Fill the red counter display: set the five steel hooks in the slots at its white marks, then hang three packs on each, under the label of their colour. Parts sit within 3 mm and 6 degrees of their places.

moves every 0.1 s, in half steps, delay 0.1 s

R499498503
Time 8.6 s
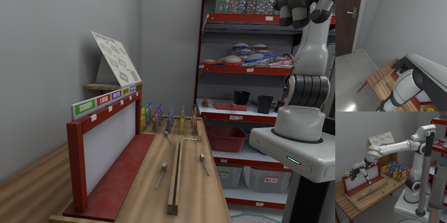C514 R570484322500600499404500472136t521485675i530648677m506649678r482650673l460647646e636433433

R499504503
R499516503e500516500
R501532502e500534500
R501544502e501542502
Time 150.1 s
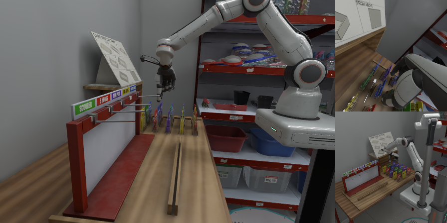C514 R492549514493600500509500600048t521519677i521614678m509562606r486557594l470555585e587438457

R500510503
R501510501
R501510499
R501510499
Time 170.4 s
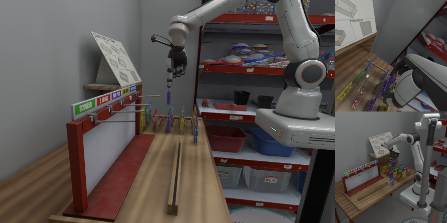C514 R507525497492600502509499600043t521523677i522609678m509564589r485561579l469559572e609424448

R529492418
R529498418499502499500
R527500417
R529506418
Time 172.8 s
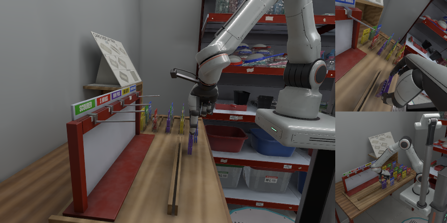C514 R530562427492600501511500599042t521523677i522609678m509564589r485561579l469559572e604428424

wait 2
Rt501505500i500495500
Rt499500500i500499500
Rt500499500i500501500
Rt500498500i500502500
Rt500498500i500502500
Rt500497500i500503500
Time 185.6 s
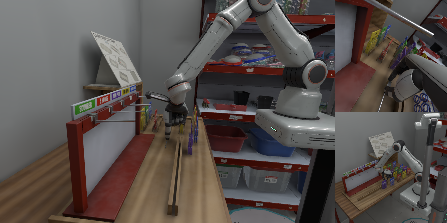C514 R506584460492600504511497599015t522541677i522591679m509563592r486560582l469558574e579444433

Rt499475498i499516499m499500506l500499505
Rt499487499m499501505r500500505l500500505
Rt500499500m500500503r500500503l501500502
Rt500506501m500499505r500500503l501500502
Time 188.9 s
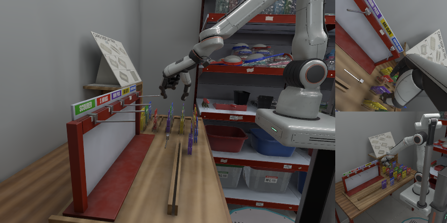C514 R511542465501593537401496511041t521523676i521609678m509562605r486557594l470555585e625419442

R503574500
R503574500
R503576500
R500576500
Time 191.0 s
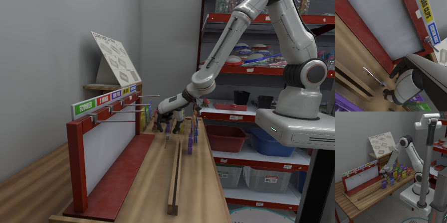C514 R505580459500593536401496510021t521537676i522597678m509562605r486557594l470555585e592432440

R503516500t500501500i500497500m500501500r500501500l500501500
R501512501t500503500m500500501r500500501l500500501
Rt500502501m500500501l500500501
R503500500t500501500i500498500r500499500
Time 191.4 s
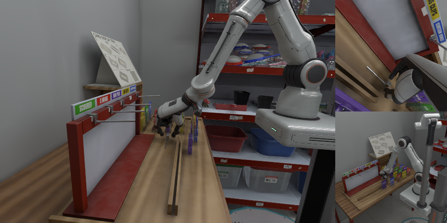C514 R505583459500593536401496510018t522539676i522595678m509562605r486557594l470556585e590434440

Rt500506499i500493499m500500497r500501497l501500497
Rt500501500i500499500m500501500r500501500l501500500
Rt500505499i500497499m500500499r500501499l501500499
Rt500501501i500498501m500500502r500500502l500500501
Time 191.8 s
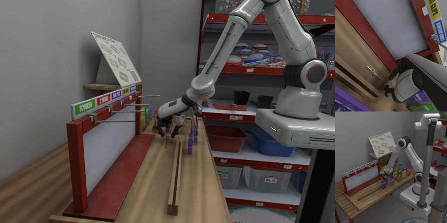C514 R505583459500593536401496510014t522542676i522592678m509562604r486557593l470556584e590434440

Rt500503501l500500501
hold
Rt500505500i500494500
Rt499506500i500494500
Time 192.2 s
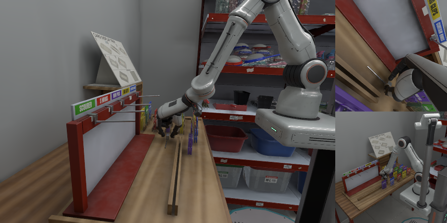C514 R505583459500593536401496510009t522545677i522589678m509562605r486557594l470556585e590434440

Ri500494500
Rt500505500i501494500
Rt500505500i501494500
Rt500503499i500496499
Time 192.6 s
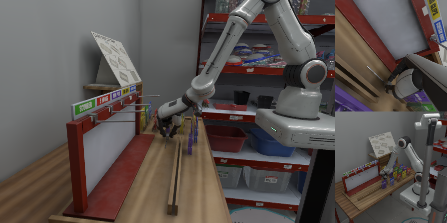C514 R505583459500593536401496510001t521550677i522583679m509562605r486557594l470556585e590434440

Rt501507497i501492497m500500498r500500497l500500498
Rt501512495i502488495m500499495r500500496l501500496
Rt501514495i502488495r500500496
Rt501514496i502488496m500500495r500500496l501501496
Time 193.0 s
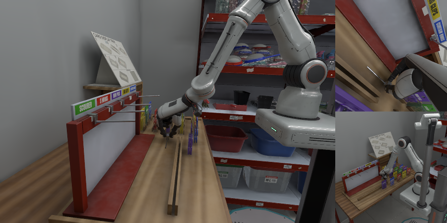C514 R505583459500593536401496510000t521551676i523581678m509561602r486557591l470556582e590434440

Rm500500495r500500496l501501496
Rr500500496
Rt502512497i502487496m500500496r500501496l500501497
Rm500500496r499501496l500501497
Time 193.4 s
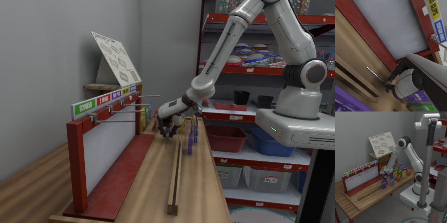C514 R505583459500593536401496510000t521552676i523581678m509561597r486557586l471557578e590434440

R501492501
R503482500t502513496m500500496r499501496l500501497
R511464498
R522446491m500501497l500501498
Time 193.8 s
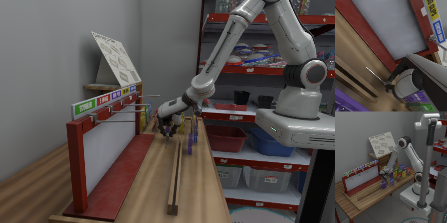C514 R506581459500593536401496510000t521551677i523581678m509562592r486558582l469558574e593432440

R532426482m500501497r500502498
R540414475
R533402465
R519400459500498497500
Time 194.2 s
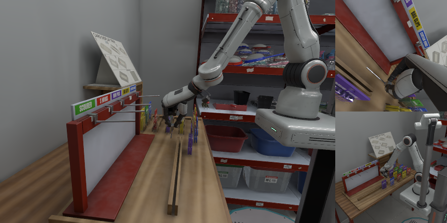C514 R513564454498593536401495510000t521551677i523581678m509563589r486560580l469559573e613422439

R498408459499490493500
R484420461496482490500
R479442470493480490500
R478462482493478490500
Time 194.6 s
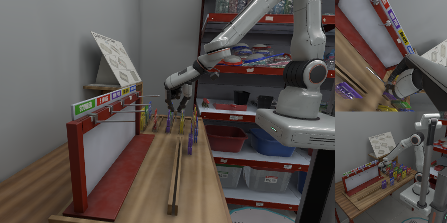C514 R512545445499594535400498501000t521551677i523581678m509563589r486560580l469559573e625419440

R479470489493476490500
R481474490492478491500
R481474490492478491500
R481476490493478493500
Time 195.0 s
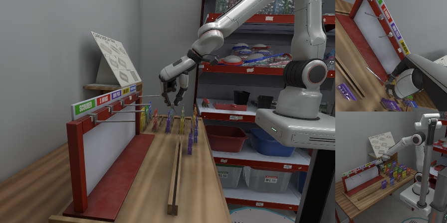C514 R508539442500595531402506483000t521551677i523581678m509563589r486560580l469559573e624419441

R478478490492478494500
R476478492489478494500
R476478492489476494500
R475478490490474495500
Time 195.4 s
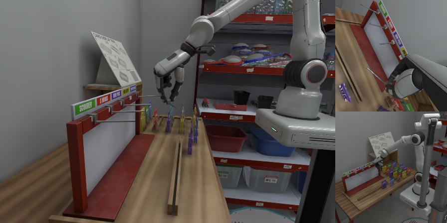C514 R503534439500597526406510466000t521551677i523581678m509563589r486560580l469559573e621420442

R469478490488472495500
R464476489488468495500
R457472488486462496500
R448470484483456499500
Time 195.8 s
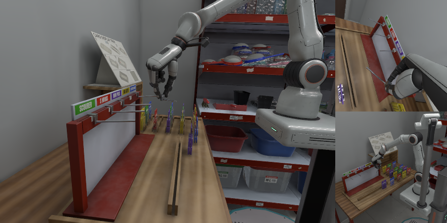C514 R495530436499598519418510444000t521551677i523581678m509563589r486560580l469559573e613422444

R440468484482450500500
R437472487484446503500
R436476485484446506500
R438482488487446509500
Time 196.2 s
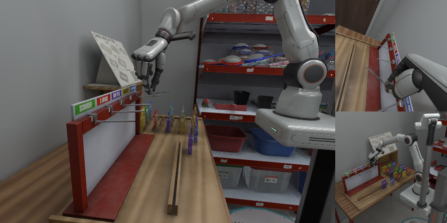C514 R482523431492599508445502416000t521551677i523581678m509563589r486560580l469559573e596430448

R444490491489448512500
R453502496492456512500
R465510499494466508500
R480512502497480505500
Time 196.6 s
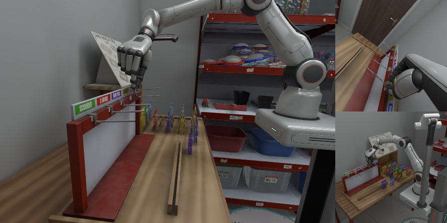C514 R469522429483599498479494402000t521551677i523581678m509563589r486560580l469559573e581442451

R490510501
R499502501499498501500
hold
hold
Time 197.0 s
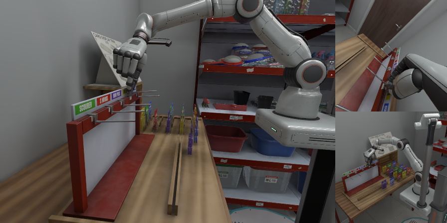C514 R467523429482598495486493401000t521551677i523581678m509563589r486560580l469559573e579445451

hold
R501500501
R500502500501500499500
R500504500500498497500
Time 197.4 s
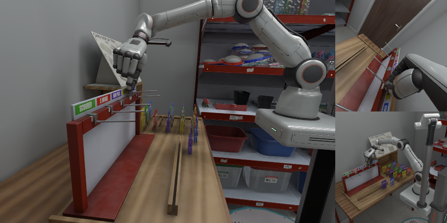C514 R467524429482598496486493401000t521551677i523581678m509563589r486560580l469559573e578445451

R500506500500496497500
R500508503500496497500
R500508500500498497500
R501508499
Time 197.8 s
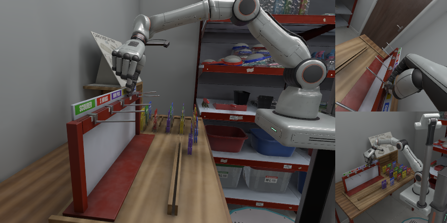C514 R466526429485599495488494401000t521551677i523581678m509563589r486560580l469559573e575448452

R503506500
R501508501
R501508501
R503508500
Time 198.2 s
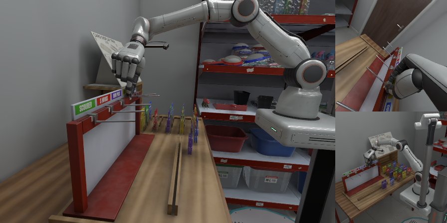C514 R466528429485599496488494401000t521551677i523581678m509563589r486560580l469559573e575449452

R503506500
R503506500
R503498500
hold
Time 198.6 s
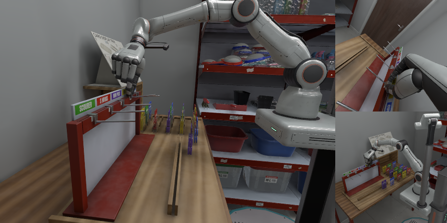C514 R466528429485599496488494401000t521551676i523581678m509563589r486560580l469559573e575449452

hold
hold
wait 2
Rt501506498i501494498m500501500
Rt499500500i500499500m500500499
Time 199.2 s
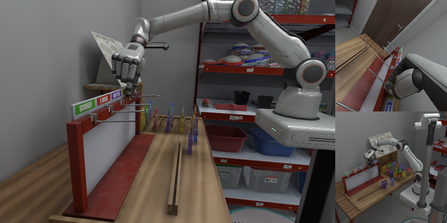C514 R466528429485599496488494401000t521551676i523581678m509563589r486560580l469559573e575449452

Rt500499500i500501500m500499500
Rt500498500i500502500m500499500
Rt500498500i500502500
Rt500497500i499503500
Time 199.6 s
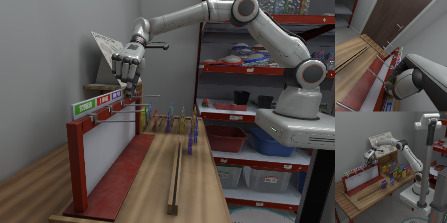C514 R466528428485599496488494401003t521549676i523584679m510563589r486560580l469559573e575448452

Rt500491500i498508499m500500503r500500504l500499502
Rt500489500i499508499m499499510r500498505l501497508
Rt500490500m499499508r500496507l500499506
Rt500493500i500502500r500498508l500499503
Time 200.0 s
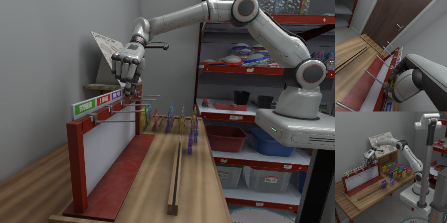C514 R466528428485599496488494401015t521540676i522592678m509561597r486558585l469556579e575449452

Rm500500503l500500502
Rm500500503r500501505l501500502
R501498501m500500503r500500503
R501494501t501500501m500500503r500500503l501500502
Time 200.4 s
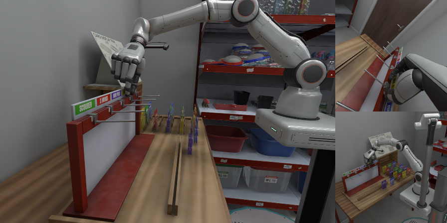C514 R466528429485599496488494401018t521537676i522593678m509561600r486557592l469557581e575449452

R501484499t500501501m500500503l500500502
R502470496t500504500m500500503l500500502
R499468487t500504500m500500503l500499502
R497476476m500501503
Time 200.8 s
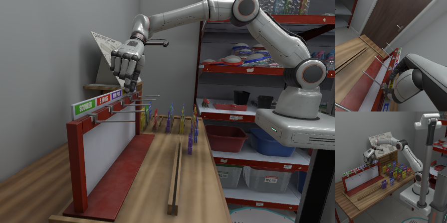C514 R466523427485599495488493401016t521540677i522592678m509561603r486557594l469557583e576448451

R497492470
R497504476
R499514484l501500501
R500520494
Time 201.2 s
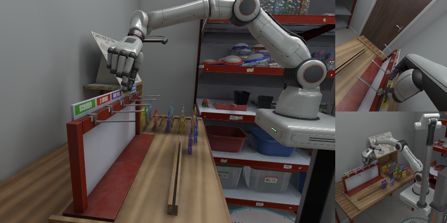C514 R465525422485599496488494401015t522541677i522592678m509561605r486557594l470556584e575449449

R503518500
R503512503
R503506503499500501500
hold
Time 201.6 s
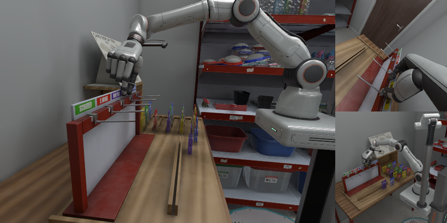C514 R465527422485599495488493401014t522541677i522592678m509561605r486557594l470556585e574449449

hold
R504496499t500493500i500506500
R506486500t500486499i500511500
R514472506t500481499i500516500
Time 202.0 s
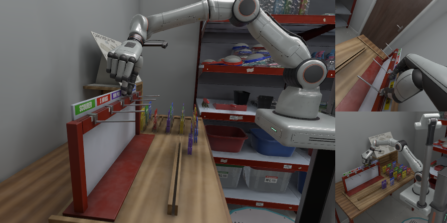C514 R465526421485599495488493401023t521535677i522597678m509562605r486557594l470556585e575448449

R525462513t500483500i499517500
R547462528
R567472545
R585482559t500499500
